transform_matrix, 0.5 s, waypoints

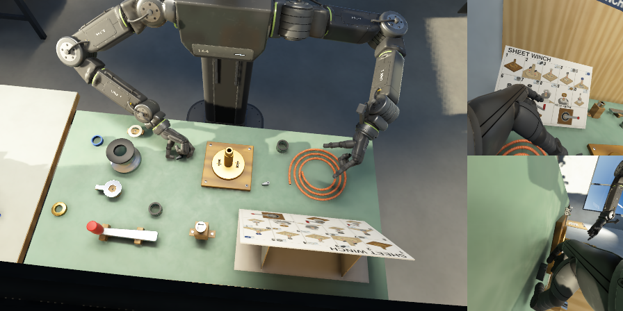R 407 -119 787, 81 14 -57, -17 98 0, 25, tips 13 13 91, 13 65 92, 5 37 62, -9 34 56, -18 34 48. L 447 352 981, 21 -79 -57, -97 -26 0, 60, tips 13 11 103, 13 -88 104, 5 -37 62, -8 -33 56, -18 -33 50. Camera 840 64 1819, -41 0 -91, -9 100 4
right matrix: -0.564 -0.174 0.807 0.407 -0.097 0.985 0.144 -0.119 -0.820 0.003 -0.572 0.787; gripper: 0.025; thumb: 0.013 0.013 0.091; index: 0.013 0.065 0.092; middle: 0.005 0.037 0.062; ring: -0.009 0.034 0.056; little: -0.018 0.034 0.048
left matrix: 0.148 -0.966 0.211 0.447 -0.553 -0.258 -0.793 0.352 0.820 0.001 -0.572 0.981; gripper: 0.060; thumb: 0.013 0.011 0.103; index: 0.013 -0.088 0.104; middle: 0.005 -0.037 0.062; ring: -0.008 -0.033 0.056; little: -0.018 -0.033 0.050

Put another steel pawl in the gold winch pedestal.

right matrix: -0.563 -0.174 0.808 0.407 -0.097 0.985 0.144 -0.119 -0.820 0.002 -0.572 0.830; thumb: 0.013 0.012 0.091; ring: -0.009 0.034 0.055; little: -0.018 0.034 0.049
left thumb: 0.013 0.010 0.103; index: 0.014 -0.089 0.104; middle: 0.005 -0.036 0.063; little: -0.017 -0.033 0.050
